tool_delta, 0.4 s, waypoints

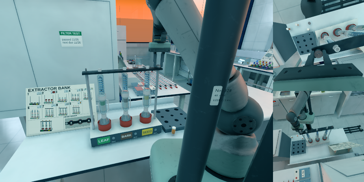R 125 140 769, 0 100 0, -99 0 -11, 27. Base. Camera 569, 0 36 93, 100 -1 0

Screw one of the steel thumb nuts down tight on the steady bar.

R500500499500500463515 B500500500
